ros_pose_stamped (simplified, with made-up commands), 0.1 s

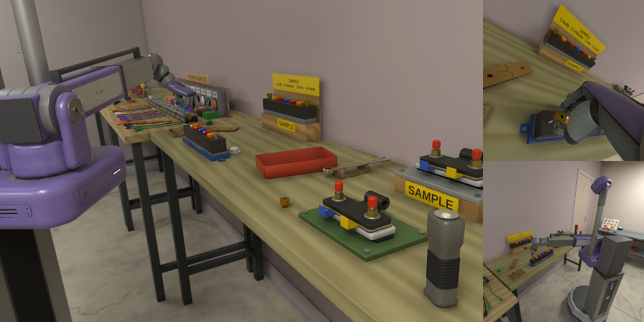R 163 740 116, 1 0 -100, 100 5 1, 15, tips 15 33 122, 24 63 123, 6 63 123, -8 28 65, -17 31 57. Base. Camera 631 -792 387, -17 94 -29, 98 15 -8
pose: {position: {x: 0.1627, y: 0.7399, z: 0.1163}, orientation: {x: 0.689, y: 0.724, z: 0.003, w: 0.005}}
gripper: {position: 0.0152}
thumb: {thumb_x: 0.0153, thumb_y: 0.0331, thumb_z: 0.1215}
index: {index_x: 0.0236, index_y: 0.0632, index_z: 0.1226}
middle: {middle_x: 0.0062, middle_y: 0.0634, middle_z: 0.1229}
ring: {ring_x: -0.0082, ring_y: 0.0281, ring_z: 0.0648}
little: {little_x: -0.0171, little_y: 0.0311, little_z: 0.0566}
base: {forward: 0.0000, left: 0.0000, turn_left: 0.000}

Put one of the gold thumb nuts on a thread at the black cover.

pose: {position: {x: 0.1591, y: 0.7415, z: 0.1152}, orientation: {x: 0.688, y: 0.726, z: 0.001, w: 0.004}}
gripper: {position: 0.0004}
thumb: {thumb_x: 0.0153, thumb_y: 0.0441, thumb_z: 0.1175}
index: {index_x: 0.0226, index_y: 0.0592, index_z: 0.1217}
middle: {middle_x: 0.0061, middle_y: 0.0573, middle_z: 0.1199}
ring: {ring_x: -0.0082, ring_y: 0.0291, ring_z: 0.0628}
little: {little_x: -0.0166, little_y: 0.0311, little_z: 0.0573}
base: {forward: 0.0001, left: 0.0000, turn_left: 0.000}
